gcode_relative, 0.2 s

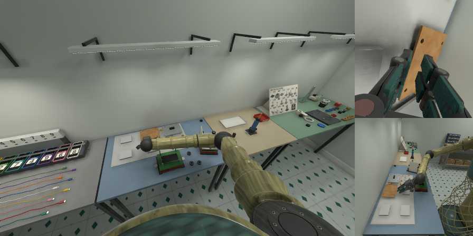R 826 0 57, 76 -3 -65, 65 -2 76, 18. Base. Camera 131 -28 830, 73 -25 -64, -32 -95 0

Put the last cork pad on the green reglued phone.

G91 G1 X6.8 Y-0.9 Z-6.2
